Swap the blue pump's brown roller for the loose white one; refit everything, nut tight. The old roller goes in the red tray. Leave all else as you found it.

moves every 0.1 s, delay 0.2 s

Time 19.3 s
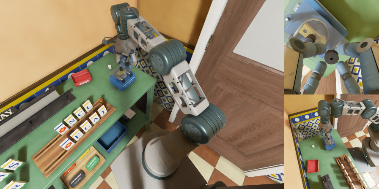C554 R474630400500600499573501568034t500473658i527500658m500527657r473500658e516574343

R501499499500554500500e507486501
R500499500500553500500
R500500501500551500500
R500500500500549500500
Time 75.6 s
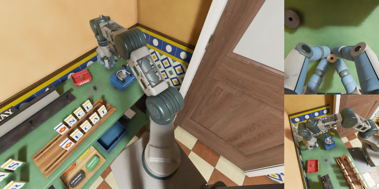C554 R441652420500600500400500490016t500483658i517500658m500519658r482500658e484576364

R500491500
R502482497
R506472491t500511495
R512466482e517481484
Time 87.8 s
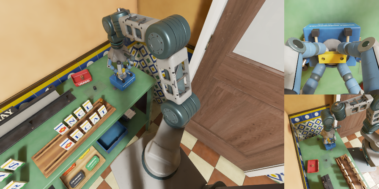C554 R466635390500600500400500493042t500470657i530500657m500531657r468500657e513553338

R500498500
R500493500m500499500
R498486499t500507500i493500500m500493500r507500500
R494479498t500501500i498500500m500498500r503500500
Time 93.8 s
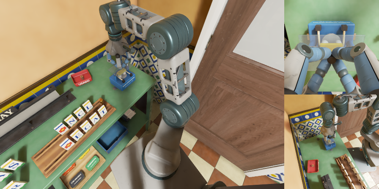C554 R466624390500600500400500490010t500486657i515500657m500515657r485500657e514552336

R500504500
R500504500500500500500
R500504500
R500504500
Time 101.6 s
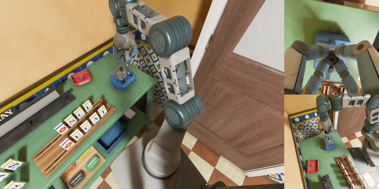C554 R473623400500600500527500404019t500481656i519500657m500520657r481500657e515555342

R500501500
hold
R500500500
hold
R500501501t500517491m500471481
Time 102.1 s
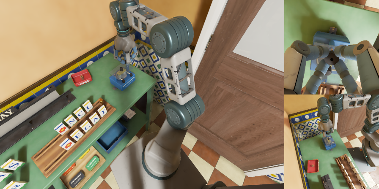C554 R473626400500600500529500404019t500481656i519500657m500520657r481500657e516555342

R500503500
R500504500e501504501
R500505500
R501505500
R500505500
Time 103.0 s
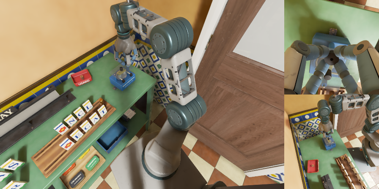C554 R474629400500600500529500404019t500481656i519500657m500519657r481500657e516556342

R500501500500512500500
R500501500500525500500
R499501500500539500500
R499501500500550500500
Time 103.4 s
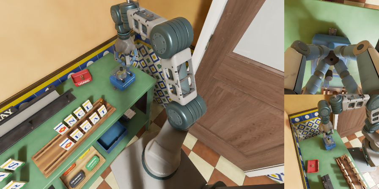C554 R474629400500600500518500402019t500481656i519500657m500519657r481500657e516556342

R500501500500556500500
R500501500500557500500
R500501500500557500500e500501501
R500501500499557499500
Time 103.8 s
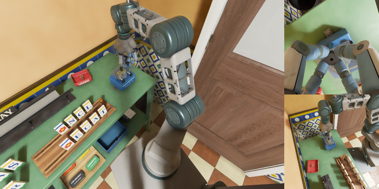C554 R474629400500600500450500414019t500481656i519500657m500519657r481500657e516555342

R500501500499557500500
R499501500500557500500
R500501500500557500500
R499501500500557500500
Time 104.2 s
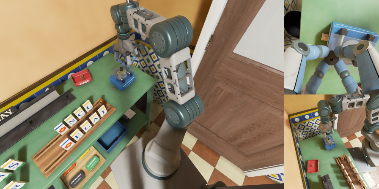C554 R474629400500600500402500478019t500481656i519500657m500519657r481500657e516555342

R499501500500557500500
R499501500500556500500
R500501500499556500500e499500502
R500501500500557500500
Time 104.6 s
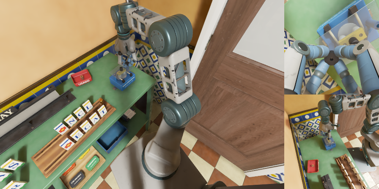C554 R473629400500600500418500557019t500481656i519500657m500519657r481500657e515554341

R500501500500557500500
R499501500500557500500
R499501500500557500500
R500501500500556500500e500500501
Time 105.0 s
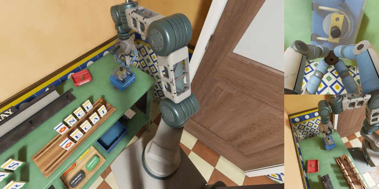C554 R474629400500600500486500599019t500481656i519500657m500519657r481500657e514553341

R500501500500556500500
R500501500500557500500
R499501500500557500500
R500501500500556500500
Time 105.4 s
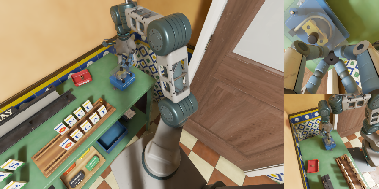C554 R473630400500600500563500578019t500481656i519500657m500519657r481500657e513553341

R500501500500556500500
R500501500500557500500
R500501500500557500500e499500500
R499501500500555500500
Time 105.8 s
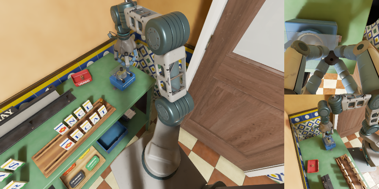C554 R474630400500600500600500507019t500481656i519500657m500519657r481500657e512552340

R500501500500545500500
R499501500500533500500
R500501500500518500500
hold
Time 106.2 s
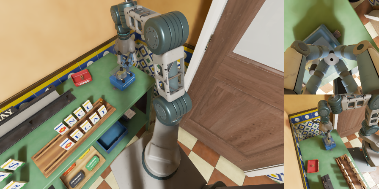C554 R474630400500600500580500440019t500481656i519500657m500519657r481500657e511551340

hold
hold
Rt500509496i485500492m500485492r515500492
R500501500500496500500t500499500i501500500m500501500r501500500
R500501500500486500500t500498500i502500500m500502500r498500500
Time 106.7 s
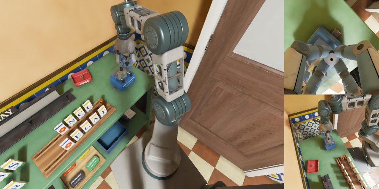C554 R474630400500600500573500432019t500481656i519500657m500519657r481500657e511551340

R500501500500475500500t500496500i504500500m500504500r496500500
R500501500500461500500t500496500i504500500m500504500r496500500
R500500500500449500500
R500499500500444501500t500498500r497500500
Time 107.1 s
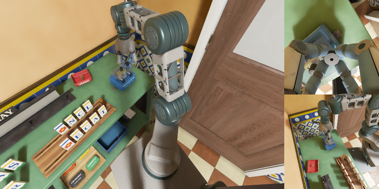C554 R474630400500600500588500452026t500477657i523500657m500523657r478500657e511551340

R500499500500443501500t500498500i502500500m500502500
R500499500500443500500r498500500e505504502
R500499500500443500500
R501500500500444500500m500501500
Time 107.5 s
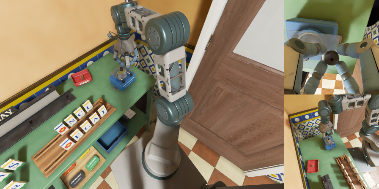C554 R473630400500600500595500530032t500474657i526500657m500526657r475500657e512552340

R500499500500444500500r499500500
R499499500500444500500
R500499500500443500500
R500500500500443500500
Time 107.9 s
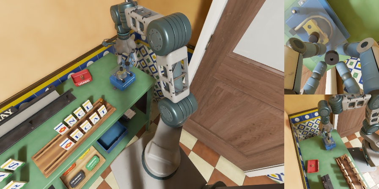C554 R474629400500600500543500590034t500474657i526500657m500527657r473500657e514553341

R500500500500444500500
R500500500499444500500
R500500500499443500500e503504503
R499500500500443500500
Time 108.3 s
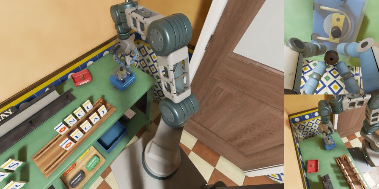C554 R474629400500600500464500593034t500474657i526500657m500527657r473500657e514553341

R501500500500444500500
R500500500500444500500
R500500500500443500500
R500500500500443500500
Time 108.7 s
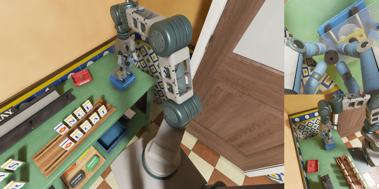C554 R473629400500600500411500546034t500474657i526500657m500527657r473500657e515554342

R500500500500444500500
R500500500500444500500e502504501
R500500500500443500500
R500500500500443500500
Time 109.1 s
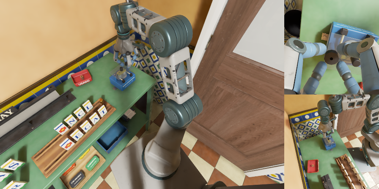C554 R474629400500600500410500457034t500474657i526500657m500527657r473500657e515555342

R499500500500444500500
R500500500500444500500
R501500499500445501500
R500500500500455501500
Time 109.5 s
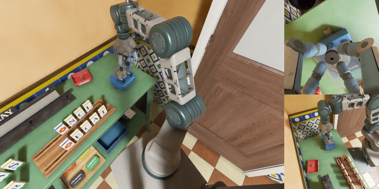C554 R473629400500600500470500404034t500474657i526500657m500527657r473500657e516556342

R500500500500467500500t500503500i496500500m500496500r504500500
R500500500500481500500
R500500500500494500500t500503500m500496500r504500500
R500500500500510500500t500504500i496500500m500496500r504500500
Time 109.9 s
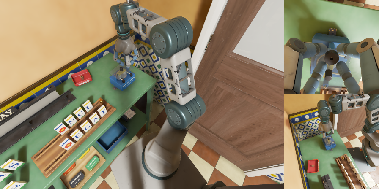C554 R473629400500600500529500404031t500475657i525500657m500525657r474500657e516556342

R500500500500524500500i496500500m500496500r504500500e501502500
R500500500500539500500t500504500i496500500m500496500r504500500
R500500500500550500500t500499500i501500500m500501500r504500500
R499500500500556500500t500503498i494500497m500494497r506500497
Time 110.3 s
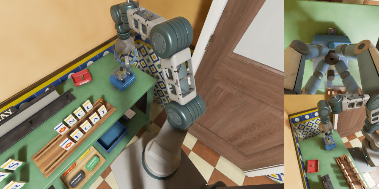C554 R474629400500600500509500400024t500479657i522500657m500521657r479500657e516556342

R500500499500558499500t500510495i482500491m500482491r517500491
R500500499500558499500t500518491i472500484m500472484r526500484
R500499500500557500500t500518491i471500483m500472484r528500483e501500500
R500499500500557500500i472500483m500473484
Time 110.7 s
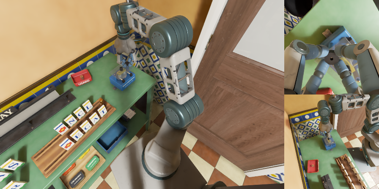C554 R473629400500600500434500425021t500480656i520500657m500519657r481500657e515555342

R500499500500557500500t500517491
R500499499500558500500
R500499499500558500500
R500499499500557500500
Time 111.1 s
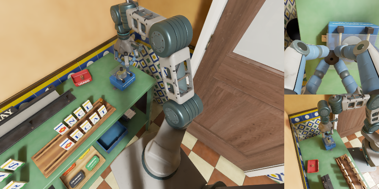C554 R474629400500600500400500498020t500480656i520500657m500519657r481500657e515555342

R500499499500557500500e500500500
R500499499500557500500
R500499499500557500500
R499499499500558500500
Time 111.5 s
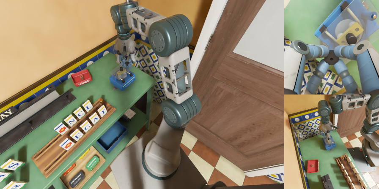C554 R474629400500600500431500573020t500480656i520500657m500519657r481500657e515554341

R499499499500558500500
R499499500500557500500
R499499500500557500500
R499499499500557500500e500500500
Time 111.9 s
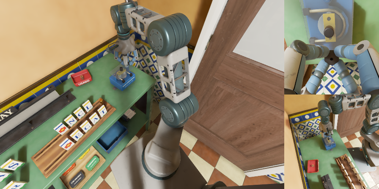C554 R474629400500600500508500600020t500480656i520500657m500519657r481500657e514553341

R499499500500557500500
R499499500500557500500
R499499500500558500500
R499499500500558500500
